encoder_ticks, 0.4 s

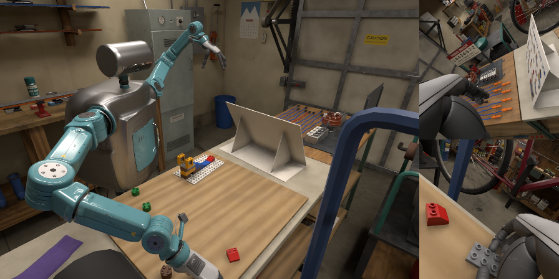R joints 98 75 -114 85 79 -29 44, 548 -491 9, 9 24 -97, 94 -35 0, 16, tips 17 25 107, 18 66 108, 6 44 67. L joints 40 108 12 99 109 -94 12, 346 478 407, 0 0 -100, -100 0 0, 96, tips 15 12 123, 21 -106 124, 4 -106 125. Torso joints 294. Base. Camera 638 -896 657, -20 87 -45, 97 22 1
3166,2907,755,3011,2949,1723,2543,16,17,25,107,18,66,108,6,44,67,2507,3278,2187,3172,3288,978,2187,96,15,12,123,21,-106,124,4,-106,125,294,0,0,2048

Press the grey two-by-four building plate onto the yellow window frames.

3197,2933,775,3059,2950,1674,2525,1,18,36,102,20,53,102,6,44,63,2509,3277,2187,3173,3288,976,2187,96,15,12,123,21,-106,124,4,-106,125,294,0,0,2048
